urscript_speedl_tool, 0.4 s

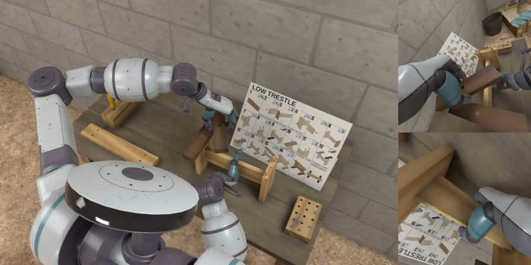R 112 1123 807, 44 -17 88, 7 99 15, 25, tips 21 29 149, 29 81 151, 6 67 151. L 33 969 836, -1 100 0, -100 -1 -4, 41, tips 22 -27 153, 30 -88 155, 6 -89 154. Base. Camera 1222, -3 77 64, 100 4 0

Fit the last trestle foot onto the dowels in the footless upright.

speedl(in_tool([0.000, 0.000, 0.000, 0.00, 0.00, 0.00]), a=5) # right
rq_move(235) # right
set_thumb([0.000, 0.000, 0.000]) # right
set_index([0.000, 0.000, 0.000]) # right
set_middle([-0.001, -0.003, -0.003]) # right
speedl(in_tool([0.128, -0.195, 0.001, 0.00, 0.01, 0.52]), a=5) # left
rq_move(199) # left
set_thumb([0.000, 0.000, 0.000]) # left
set_index([0.000, 0.000, 0.000]) # left
set_middle([0.000, 0.000, 0.000]) # left
set_base([0.000, 0.000, 0.000])
